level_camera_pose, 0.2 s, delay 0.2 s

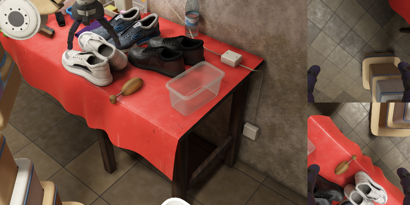R -214 640 977, 0 100 0, -100 0 -5, 126, tips 0 -74 146, 0 74 147. L -900 656 1233, 0 100 0, 100 0 6, 126, tips 0 75 146, 0 -74 147. Camera 962, -3 67 74, 100 4 0
R447660494500600500400500495126t500500500i500500500 L275664558500600500600500506126t500500500i500500500

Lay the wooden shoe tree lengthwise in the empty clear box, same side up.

R454662494499600505401498517126
